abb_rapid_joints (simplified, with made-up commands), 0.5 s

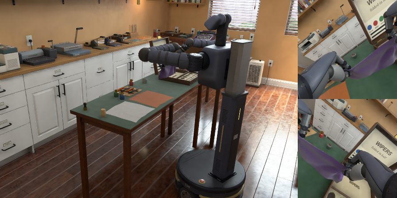R joints 89 43 -84 106 65 -60 46, 583 -89 963, 7 12 -99, 90 42 12, 0, tips 15 37 125, 24 49 125, 5 48 126, -10 43 56, -22 42 51. L joints 93 35 -88 122 51 -95 100, 518 91 964, 13 -6 -99, -96 -25 -11, 0, tips 13 -38 125, 25 -45 124, 7 -49 126, -10 -43 56, -22 -42 51. Torso joints 612. Base. Camera -1050 1497 1510, 72 -59 -37, -62 -78 3
T_ROB_R: MoveAbsJ [89.5,43.1,-83.9,106.5,65.0,-59.7,45.7], v10, fine, tool0;
T_ROB_R: g_MoveTo 0.0;
T_ROB_R: Set_thumb [14.8,37.2,124.9];
T_ROB_R: Set_index [24.2,49.0,125.3];
T_ROB_R: Set_middle [5.5,48.0,126.1];
T_ROB_R: Set_ring [-9.7,43.0,55.7];
T_ROB_R: Set_little [-22.0,42.1,51.1];
T_ROB_L: MoveAbsJ [93.5,35.3,-87.7,121.9,50.8,-95.1,100.2], v10, fine, tool0;
T_ROB_L: g_MoveTo 0.0;
T_ROB_L: Set_thumb [12.9,-38.1,124.6];
T_ROB_L: Set_index [25.2,-45.3,123.9];
T_ROB_L: Set_middle [6.6,-49.1,126.2];
T_ROB_L: Set_ring [-10.1,-42.6,55.6];
T_ROB_L: Set_little [-21.9,-42.0,50.9];
Set_torso [611.9];
Set_base [0.0,0.0,0.0];

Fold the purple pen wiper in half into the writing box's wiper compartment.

T_ROB_R: MoveAbsJ [87.3,50.2,-82.7,99.4,69.9,-50.5,32.3], v200, fine, tool0;
T_ROB_R: Set_thumb [19.3,69.5,110.1];
T_ROB_R: Set_index [18.4,32.6,118.2];
T_ROB_R: Set_middle [4.6,32.5,116.6];
T_ROB_R: Set_ring [-9.8,43.2,55.6];
T_ROB_R: Set_little [-21.7,42.1,51.0];
T_ROB_L: MoveAbsJ [93.8,21.3,-90.3,108.6,45.6,-95.1,101.5], v200, fine, tool0;
T_ROB_L: Set_thumb [18.5,-69.8,109.4];
T_ROB_L: Set_index [18.9,-34.7,118.8];
T_ROB_L: Set_middle [4.2,-33.2,116.7];
T_ROB_L: Set_ring [-10.6,-42.1,55.9];
T_ROB_L: Set_little [-21.3,-41.1,51.6];
